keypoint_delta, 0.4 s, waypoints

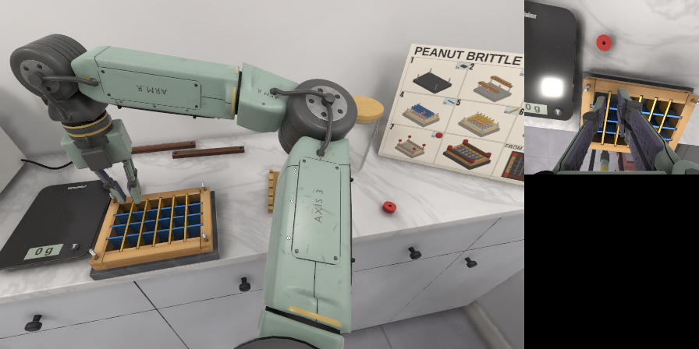R -272 364 340, 2 100 0, 94 -2 33, 18. Base. Head 9 43. Camera 449, 0 68 73, 100 0 0

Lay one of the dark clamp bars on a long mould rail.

R485501584510501488502496539 B500500500
